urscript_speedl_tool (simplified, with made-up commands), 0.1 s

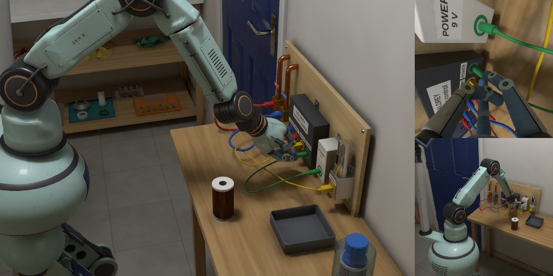R 206 839 1241, 64 72 26, -76 64 11, 11, tips 0 26 110, 8 2 150, -7 3 150. Base. Camera 920, -2 53 85, 100 3 0

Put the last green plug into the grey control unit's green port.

speedl(in_tool([0.000, 0.000, 0.000, 0.00, 0.00, 0.00]), a=5)
rq_move(255)
set_thumb([0.000, 0.000, 0.000])
set_index([0.000, 0.000, 0.000])
set_middle([0.000, 0.000, 0.000])
set_base([0.000, 0.000, 0.00])
